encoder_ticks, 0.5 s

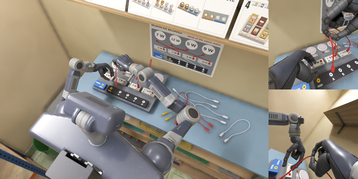R joints 4 73 -70 77 86 -26 -17, 501 247 255, 17 65 -74, 19 72 67, 0, tips 18 37 106, 21 50 107, 6 45 63, -10 43 56, -22 42 51. L joints 72 48 -49 100 72 -90 15, 469 303 150, -5 -50 -86, -100 3 4, 25, tips 15 -27 124, 24 -67 125, 6 -67 125, -10 -40 66, -21 -39 59. Torso joints 526. Base. Camera -107 -304 1202, 44 33 -83, 48 -87 -9
2091,2880,1247,2925,3022,1749,1858,0,18,37,106,21,50,107,6,45,63,-10,43,56,-22,42,51,2871,2599,1486,3190,2865,1024,2215,25,15,-27,124,24,-67,125,6,-67,125,-10,-40,66,-21,-39,59,526,0,0,2048

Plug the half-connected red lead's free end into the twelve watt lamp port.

2091,2880,1247,2925,3022,1749,1858,0,18,44,102,21,43,103,6,44,63,-10,43,56,-22,42,51,2840,2616,1465,3238,2861,953,2332,24,15,-27,124,24,-66,125,6,-66,125,-10,-40,66,-21,-39,59,526,0,0,2048
